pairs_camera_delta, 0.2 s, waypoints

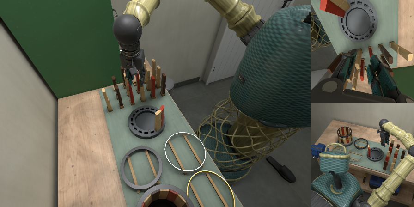R -82 -106 659, 1 51 86, -99 -12 9, 37. Base. Camera 653, 1 -65 -76

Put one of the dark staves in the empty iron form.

position x=-31 y=-38 z=+35 rotation rx=+4.9 ry=-9.5 rz=-10.9 | base forward=+0 left=+0 turn_left=+0.0
